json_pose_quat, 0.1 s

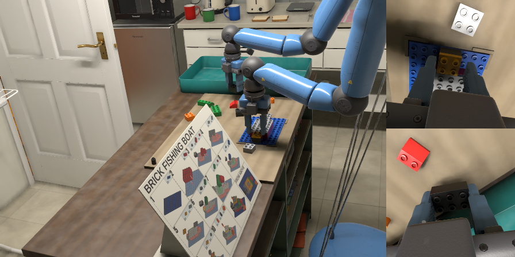R 550 -295 930, 0 0 -100, 81 -58 0, 47. L 420 61 923, 0 0 -100, 99 -13 0, 40. Base. Camera 228 1400 1657, 26 -85 -46, -96 -24 -11
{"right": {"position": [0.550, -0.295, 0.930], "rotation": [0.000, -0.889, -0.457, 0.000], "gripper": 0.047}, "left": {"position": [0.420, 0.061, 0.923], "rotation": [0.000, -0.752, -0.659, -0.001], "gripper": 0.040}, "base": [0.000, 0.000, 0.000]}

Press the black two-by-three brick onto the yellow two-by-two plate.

{"right": {"position": [0.532, -0.248, 0.933], "rotation": [0.000, -0.914, -0.406, 0.000], "gripper": 0.037}, "left": {"position": [0.444, 0.080, 0.942], "rotation": [0.001, -0.753, -0.659, -0.001], "gripper": 0.078}}
